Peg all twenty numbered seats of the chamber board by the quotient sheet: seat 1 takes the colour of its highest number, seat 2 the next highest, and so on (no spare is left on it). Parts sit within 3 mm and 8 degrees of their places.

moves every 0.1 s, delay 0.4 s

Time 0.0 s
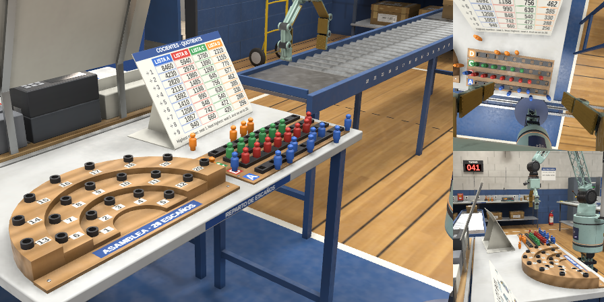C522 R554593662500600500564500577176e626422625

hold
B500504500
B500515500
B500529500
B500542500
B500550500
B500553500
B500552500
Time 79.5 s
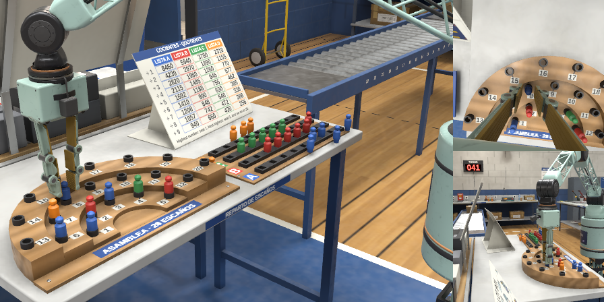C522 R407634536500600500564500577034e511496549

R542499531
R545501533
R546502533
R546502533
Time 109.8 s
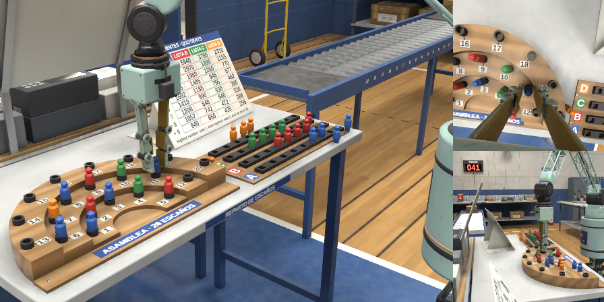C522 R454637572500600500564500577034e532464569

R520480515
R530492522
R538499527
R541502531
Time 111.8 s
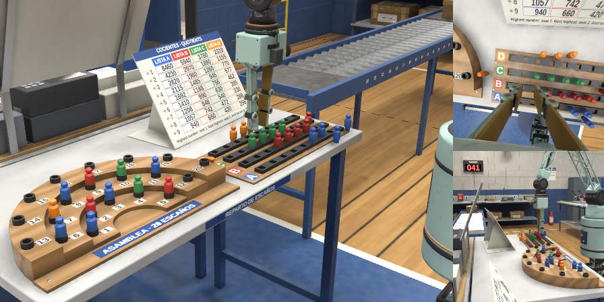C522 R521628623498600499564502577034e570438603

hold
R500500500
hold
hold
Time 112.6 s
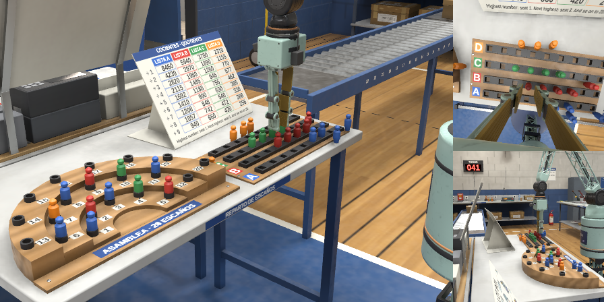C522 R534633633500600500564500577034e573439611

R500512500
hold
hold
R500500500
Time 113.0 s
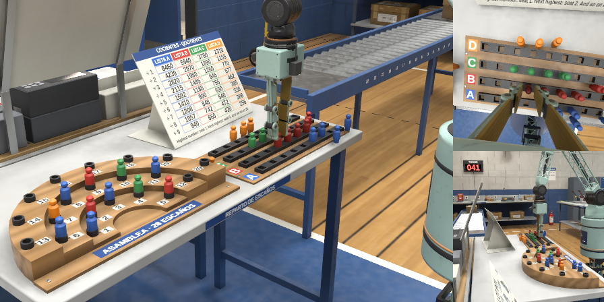C522 R534641632500600500564500577034e567444614

R500501500500500500481
hold
hold
hold
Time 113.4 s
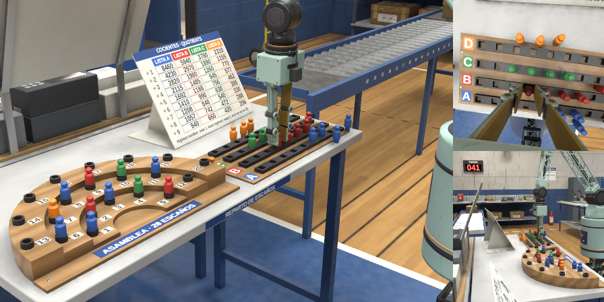C522 R534644632500600500564500577034e564446616

R500499500
R500493500
R500485500500500500490
R498475498
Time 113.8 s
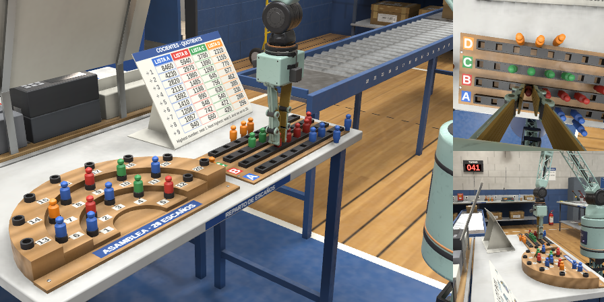C522 R534644632500600500564500577021e564446616

R494468494
R485473483
R475484473
R467493466
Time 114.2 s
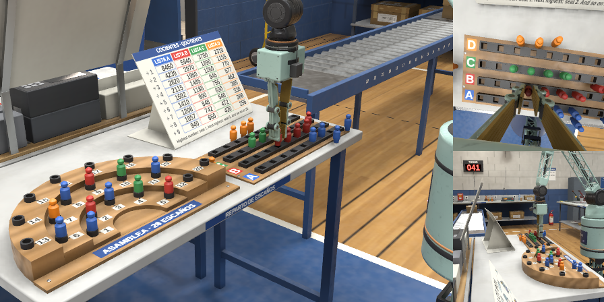C522 R534639632500600500564500577021e567444614

R465495463
R464496462
R464496461
R464497461
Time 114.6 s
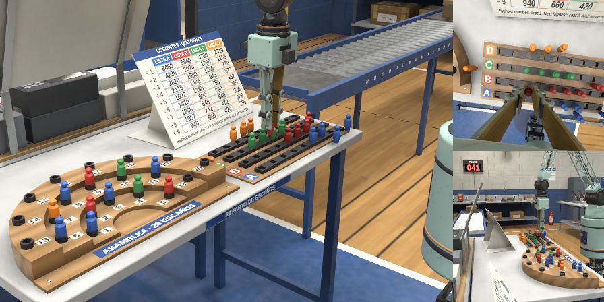C522 R526629624500600501564499577021e572437604

R464497461
R464497461
R464497461
R464497461
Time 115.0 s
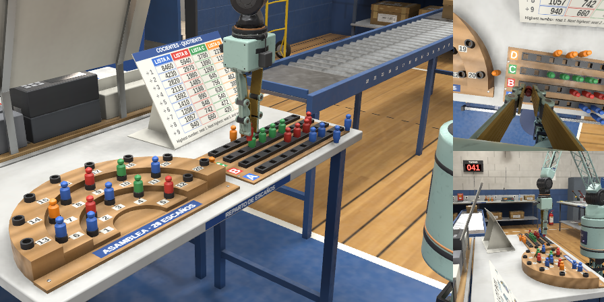C522 R510627607501600502564498577021e565439592

R464498461
R464500461
R464502462
R469507467
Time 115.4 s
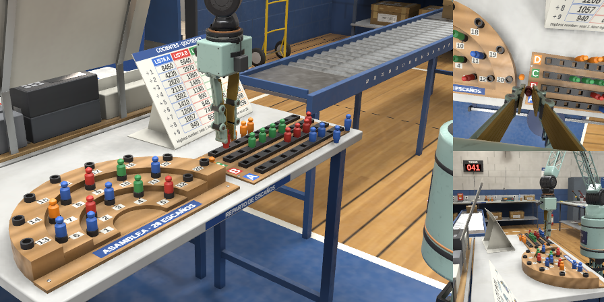C522 R495626590501600502564498577021e558442581

R475513473
R484516483
R493515493
R498509499
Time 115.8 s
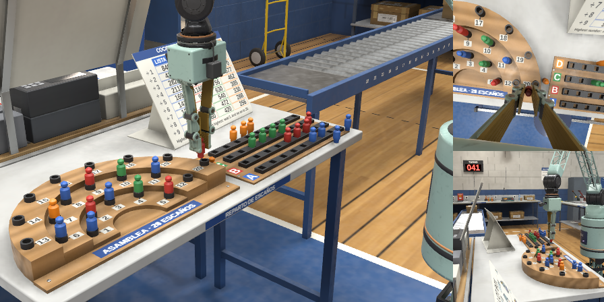C522 R480626573502600501564498577021e551447570

hold
hold
hold
hold
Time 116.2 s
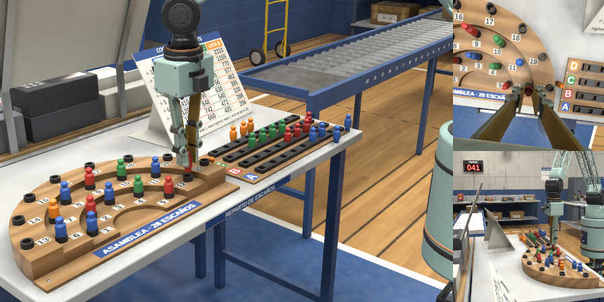C522 R474632567501600501564499577021e544452566

R500503499
R500505499
R499505500
R500504500
R500504500
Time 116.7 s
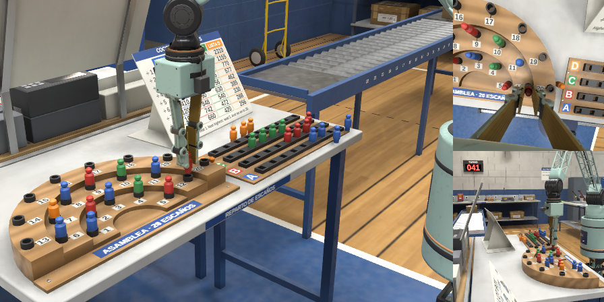C522 R474632567500600500564500577021e544452566

R500504500
R500504500
R500504500
R500504500
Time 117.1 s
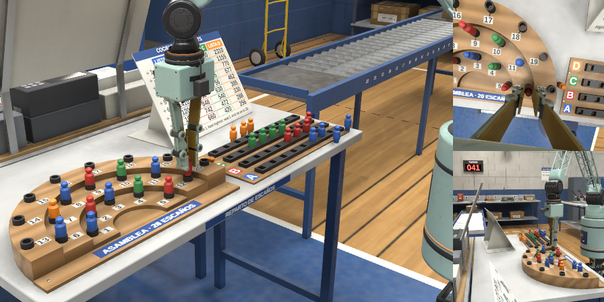C522 R474634567500600500564500577021e543454566

R500504500
hold
hold
hold
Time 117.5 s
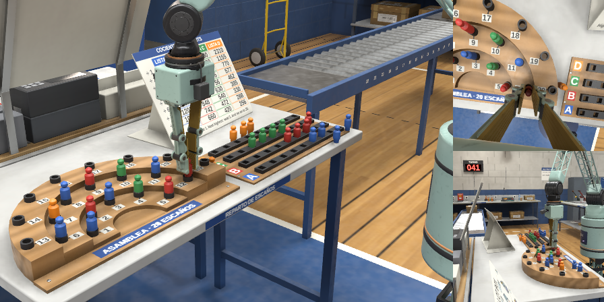C522 R474636567500600500564500577021e542455566

R500500500500500500513
hold
hold
hold
R500499500
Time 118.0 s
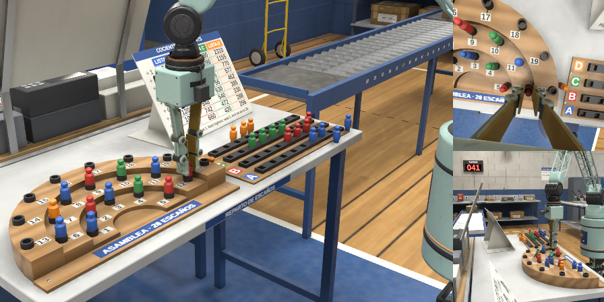C522 R474637567500600500564500577021e541455566

R500493500
R500485500
R502474501
R505467504
